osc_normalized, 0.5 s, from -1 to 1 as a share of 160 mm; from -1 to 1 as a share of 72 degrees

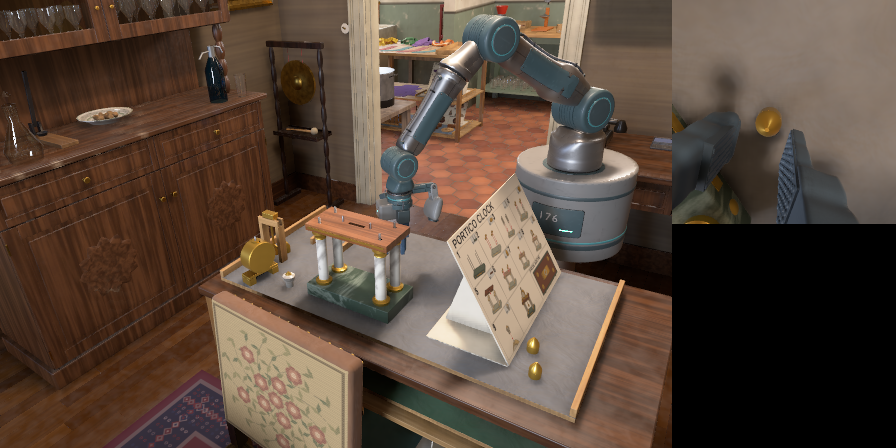R 542 -316 85, 0 0 -100, -71 70 0, 34. Base. Camera 1617 285 796, -71 -54 -45, -58 81 -6

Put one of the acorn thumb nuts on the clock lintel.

[0.004, -0.002, -0.070, 0.000, 0.000, 0.004, 0.24, 0.000, 0.000, 0.000]
